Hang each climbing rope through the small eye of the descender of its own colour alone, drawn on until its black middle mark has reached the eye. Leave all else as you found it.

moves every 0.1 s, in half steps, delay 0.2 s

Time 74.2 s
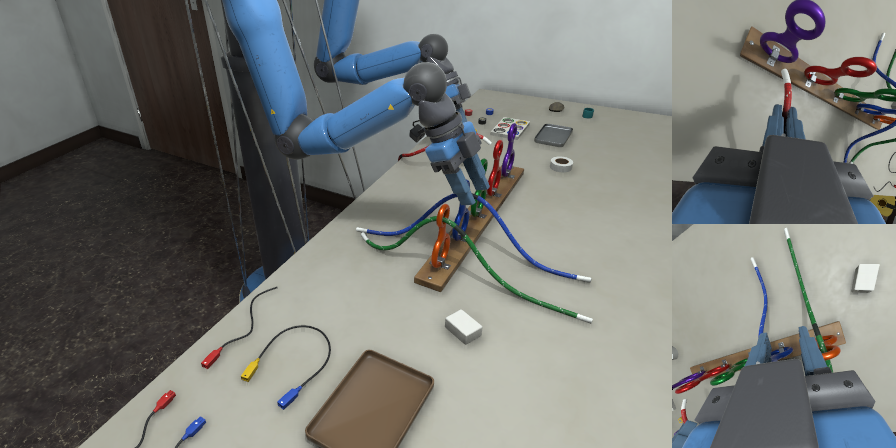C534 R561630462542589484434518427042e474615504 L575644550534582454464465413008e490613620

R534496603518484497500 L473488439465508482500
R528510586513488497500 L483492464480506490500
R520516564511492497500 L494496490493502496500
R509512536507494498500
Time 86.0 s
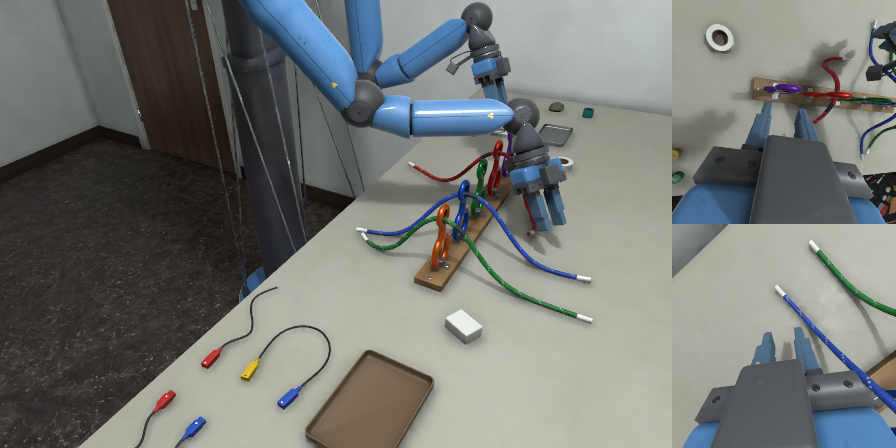C534 R599651462525584451410501456030e504603505 L593630546523588459438481424035e517617603

R399468460505500504500 L426512399500514500500
R394478456505502504500 L428510399500514500500
R392480456505502504500 L427510401500514500500
R391482458505502504500 L427512401498514499500
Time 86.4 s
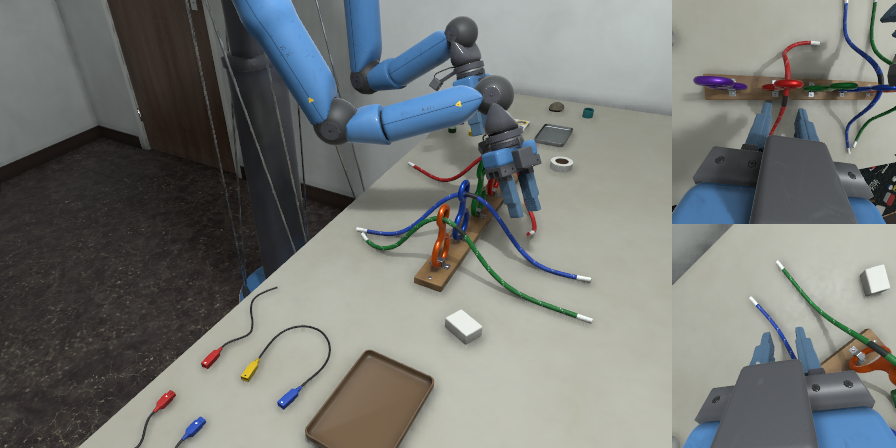C534 R581641455524585454410501456033e492609504 L579633527520589458432482429035e517617602

R391480458505502504500 L428512399498516499500
R394480456505500504500 L428512399500516500500
R394480456505500504503 L428512399499514502500
R392482456505502504500 L427512401498514501500
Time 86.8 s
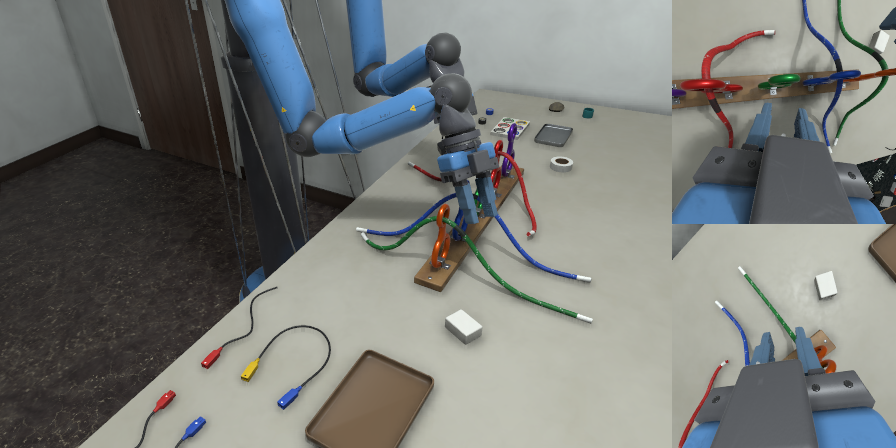C534 R555635445522588458410502457033e475615503 L561636502515589456423483438035e520617592

R391482458505502504500 L427512401498514499500
R395480459505502504500 L431516404498512499500
R401480460505502504500 L435518410498512499500
R416486467 L448520426498512499500
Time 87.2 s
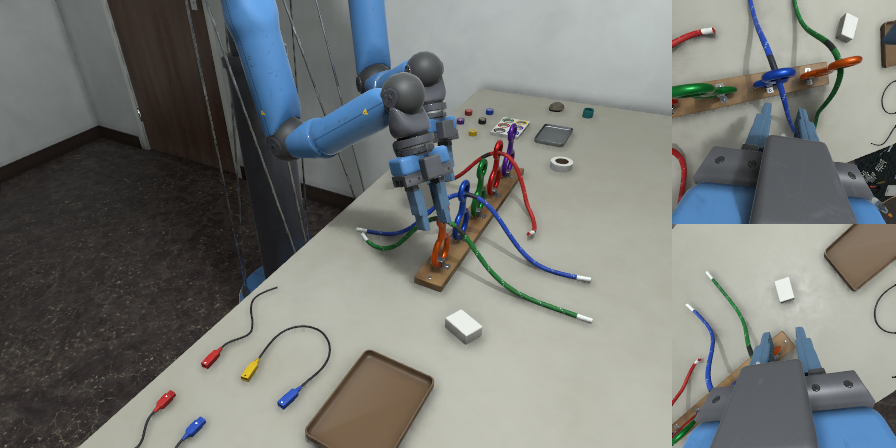C534 R531631436520590462410502457036e465616504 L544639480511588455417483447035e520614578

R435488474504500501500 L458518441498510499500
R462494486 L476510466
L493502488
hold
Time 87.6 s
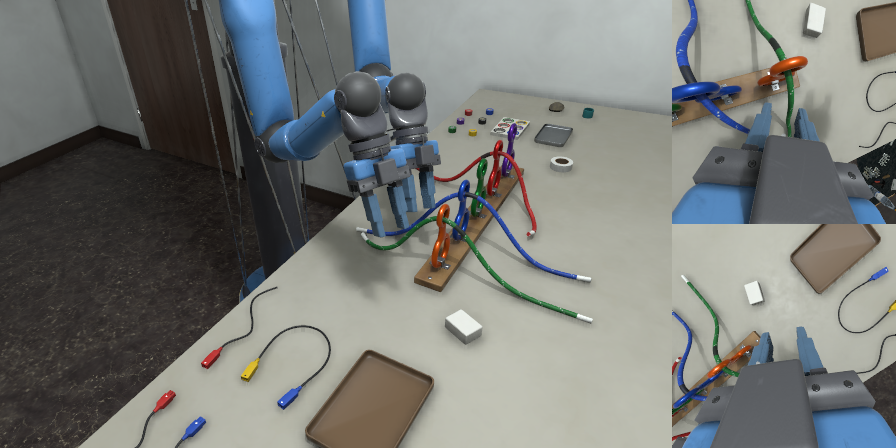C534 R515628429520591464410503457036e463617504 L534643466509588454413483453035e519611570

hold
L502498501
hold
hold
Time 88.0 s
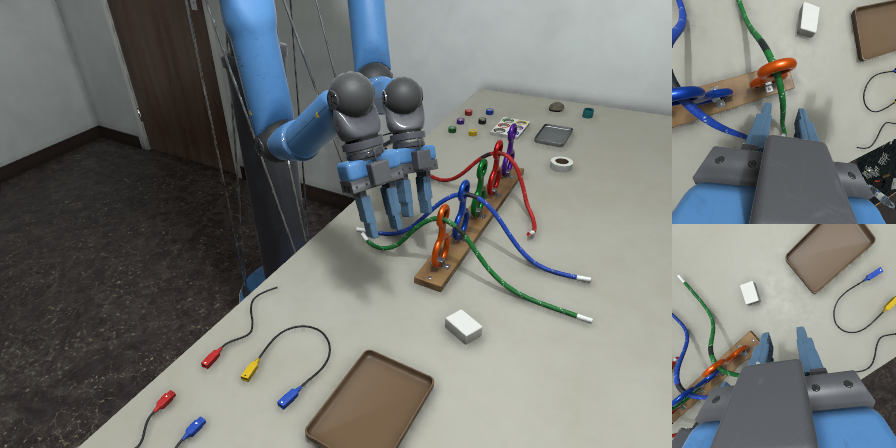C534 R514628429519591465410503457036e462617504 L533644464508588453413483453035e519611569

L502498499
hold
hold
hold
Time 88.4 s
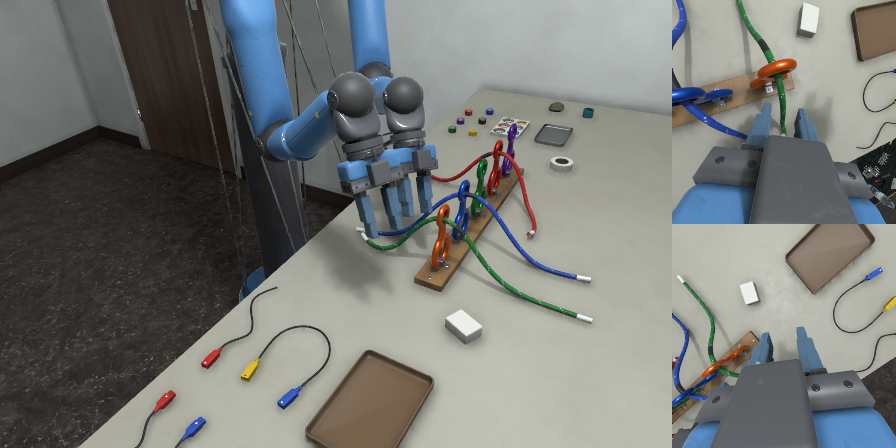C534 R514628429519592465410503457036e462617504 L533643464508588453413483453035e519610569

L500514494
L500530485500500500472
L500534484
L502528486499500502465
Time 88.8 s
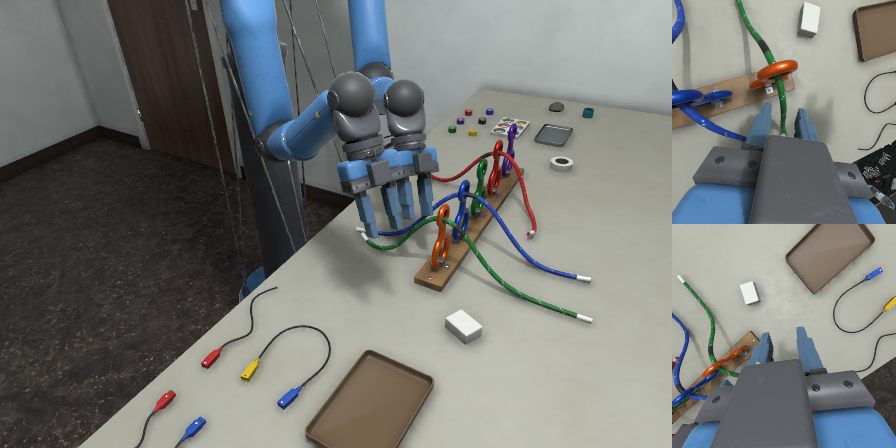C534 R514628429519591465410503457036e462617504 L533647463508588453413483453035e519610568

L500516492
R499498502
L500500500
L498498506501502498500
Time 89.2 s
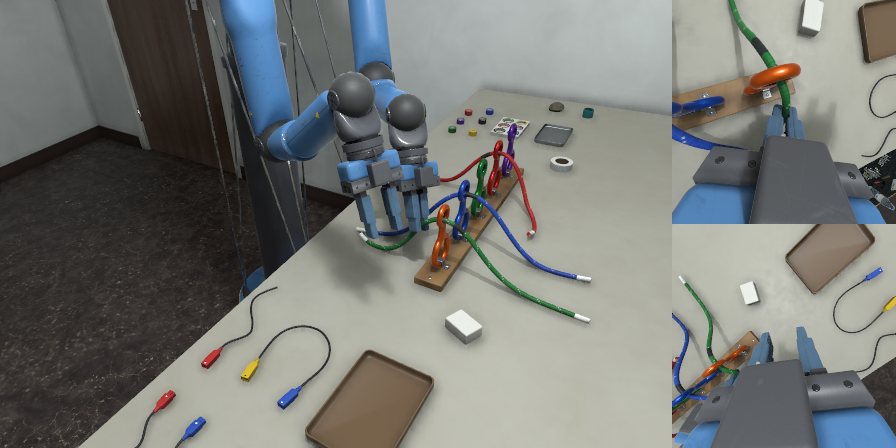C534 R514628429519591465410503457036e462617504 L534651460507588453413482453008e520609567

L492490531501512496500
L482482557504524495500
L477474577506532493500
L478472589506536493500
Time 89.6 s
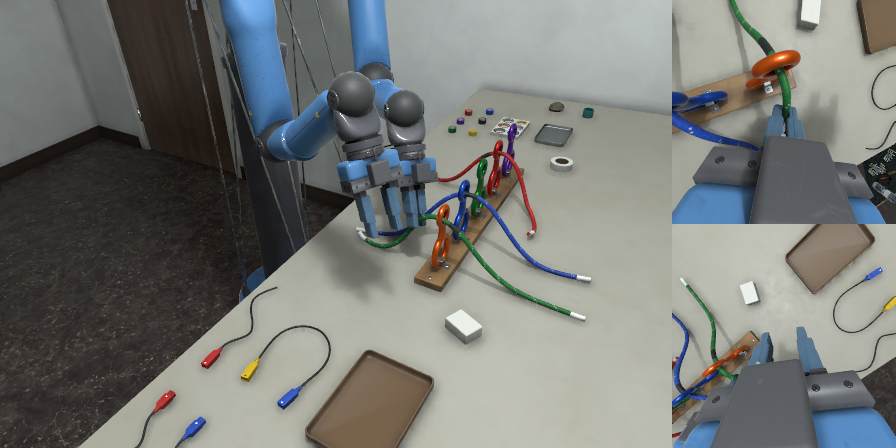C534 R514628429519592465410503457036e462617504 L532649467505588454409485461008e519612572

L484476595506538493500
L493484600504540495500
L503492602504542495500
L513496605504544493500
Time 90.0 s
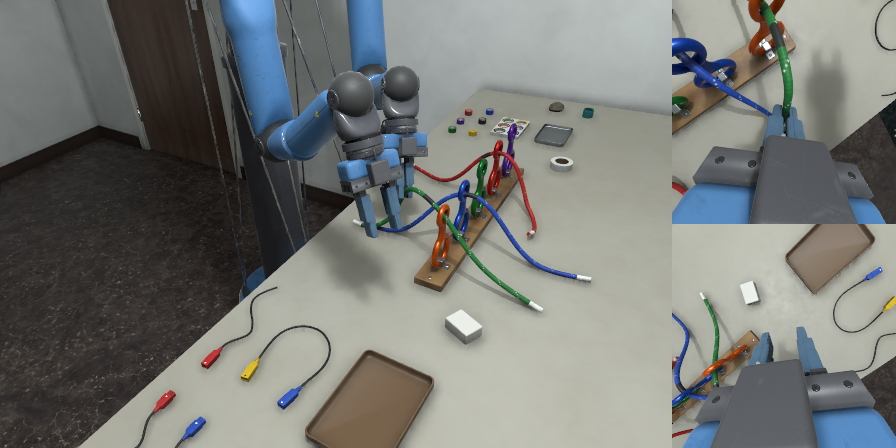C534 R514628429519592465410503457036e462617504 L528644488497590456401491489008e518616588

L521502605502544492500
L523506604502542494500
L525510604499542496500
L526512602499542496500
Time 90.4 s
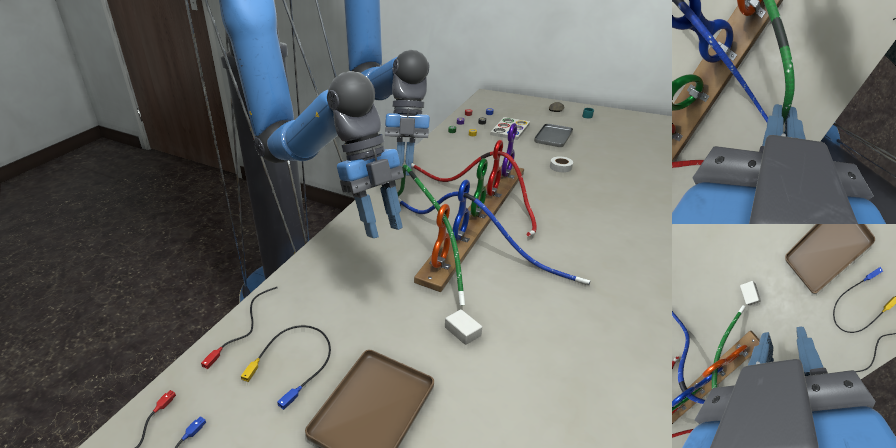C534 R514628429519592465410503457036e462617504 L532644511487591460402496522008e514617605

L527522599499536496500
L529532593499528496500
L530542587499516498500
R501502502500502500500 L529548583501506498500
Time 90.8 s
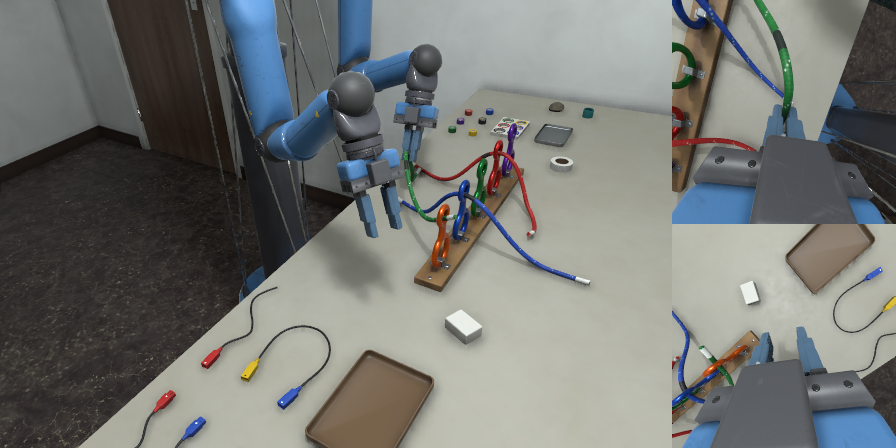C534 R514628429519591465410503457036e462617504 L538648533479591463412499547008e505616617

R512508524499508502500 L527556576
R527518553501516502500 L527562569
R539526577501522502500 L525558561
R546530589499528502500 L522548549
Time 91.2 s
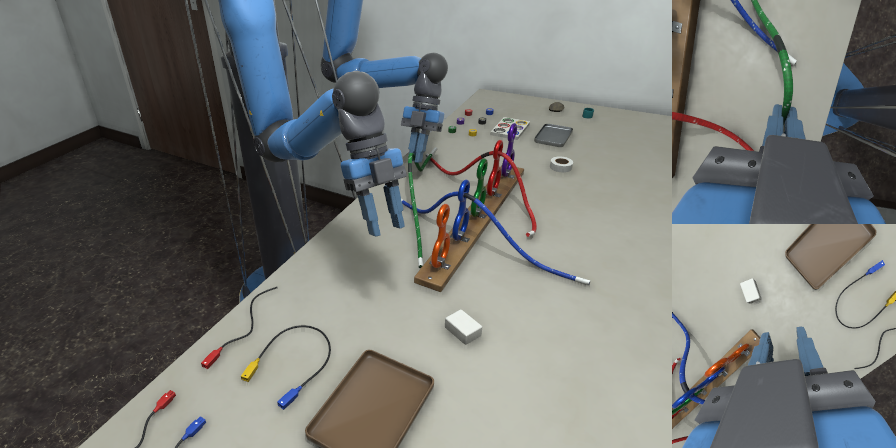C534 R517630435516592464407502464036e462617507 L544660550478591463413499550008e494614620

R548534596499530502500 L512528530
R550534599500530500500
R550534597500530500500
R551536595498528499500
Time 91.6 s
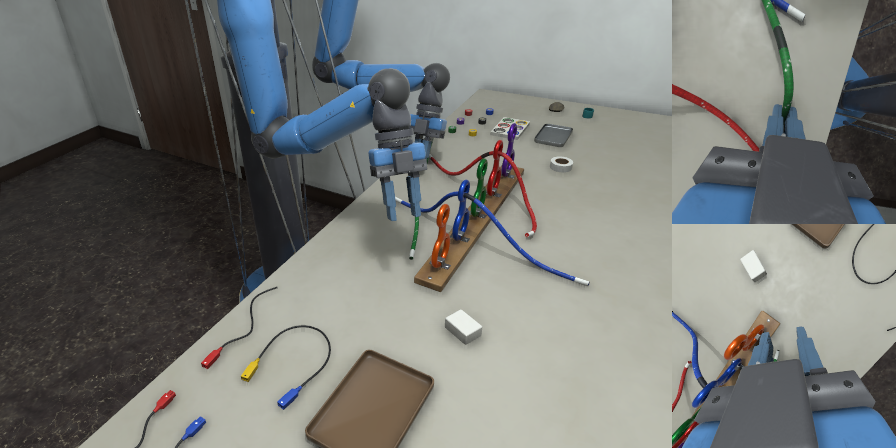C534 R528637456506592460401500485036e459617512 L547667557479591464413500550008e490613618

R547544587498526499500
R539554577500524500500 L500500500
R530558558500518500500
R521552539500510500500
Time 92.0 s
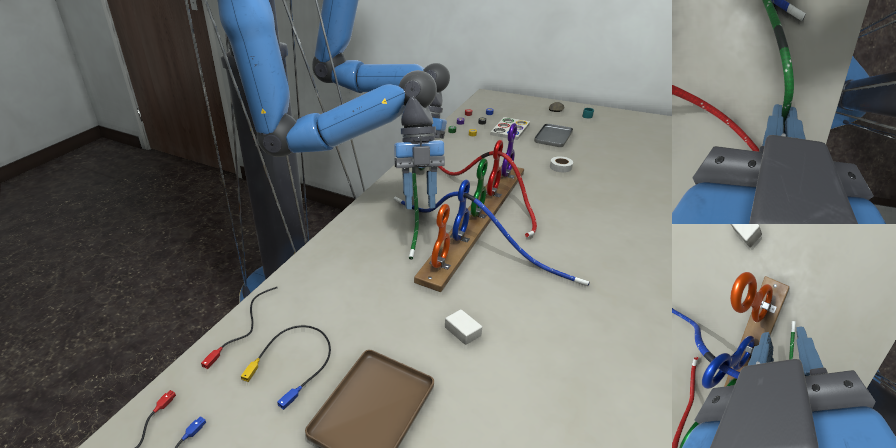C534 R537647475497591458400500506036e464617513 L547667557479591464413500550008e490613618

R509530519500504500500
hold
R500500500502500499500
hold
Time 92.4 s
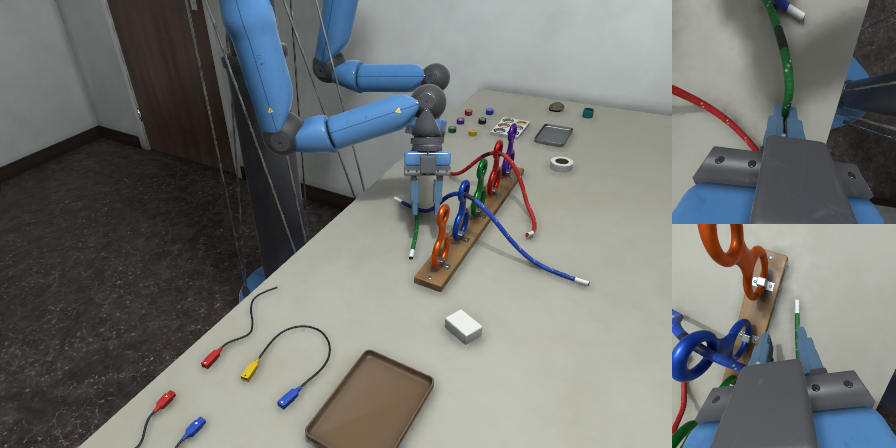C534 R540654481495590457401499511036e465617513 L547667557479591464413500550008e490613618

hold
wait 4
L500502500
hold
L500500500
